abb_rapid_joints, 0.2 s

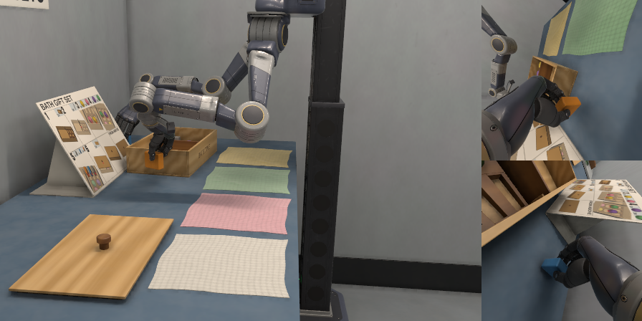R joints -18 47 46 51 9 -80 -115, 631 -115 53, 37 -2 -93, 5 100 0, 19, tips 15 29 125, 22 63 126, 4 63 125, -13 62 121, -28 59 109. L joints 75 41 -70 84 82 -101 -127, 411 277 89, 36 -21 -91, 53 85 1, 19, tips 16 -31 124, 20 -65 125, 4 -64 125, -13 -63 121, -27 -61 109. Torso joints 636. Base. Camera 34 1750 475, 8 -96 -26, -100 -8 2
T_ROB_R: MoveAbsJ [-18.1,47.2,46.2,51.5,9.4,-80.3,-115.1], vmax, fine, tool0;
T_ROB_R: g_MoveTo 18.8;
T_ROB_R: Set_thumb [15.2,29.1,124.5];
T_ROB_R: Set_index [21.7,63.0,125.8];
T_ROB_R: Set_middle [4.2,63.0,125.2];
T_ROB_R: Set_ring [-12.5,62.5,121.2];
T_ROB_R: Set_little [-28.0,58.9,109.3];
T_ROB_L: MoveAbsJ [74.6,41.2,-69.8,83.9,81.9,-100.8,-127.1], vmax, fine, tool0;
T_ROB_L: g_MoveTo 18.7;
T_ROB_L: Set_thumb [16.1,-31.2,124.2];
T_ROB_L: Set_index [20.3,-65.4,125.4];
T_ROB_L: Set_middle [3.7,-64.5,125.3];
T_ROB_L: Set_ring [-12.8,-63.4,121.5];
T_ROB_L: Set_little [-27.1,-61.3,109.5];
Set_torso [635.5];
Set_base [0.0,0.0,0.0];

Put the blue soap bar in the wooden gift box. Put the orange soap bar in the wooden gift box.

T_ROB_R: MoveAbsJ [-18.3,47.5,46.2,52.3,9.3,-81.1,-114.7], vmax, fine, tool0;
T_ROB_R: g_MoveTo 4.2;
T_ROB_R: Set_thumb [16.2,49.4,118.4];
T_ROB_R: Set_index [20.3,51.2,122.4];
T_ROB_R: Set_middle [4.4,58.5,123.3];
T_ROB_R: Set_ring [-12.2,60.6,120.3];
T_ROB_R: Set_little [-28.0,58.8,109.3];
T_ROB_L: MoveAbsJ [73.4,43.5,-67.3,89.8,84.2,-102.4,-118.1], vmax, fine, tool0;
T_ROB_L: g_MoveTo 4.2;
T_ROB_L: Set_thumb [15.1,-48.2,118.2];
T_ROB_L: Set_index [20.1,-54.2,122.2];
T_ROB_L: Set_middle [4.1,-58.6,123.3];
T_ROB_L: Set_ring [-12.5,-61.1,120.8];
T_ROB_L: Set_little [-27.2,-61.3,109.5];
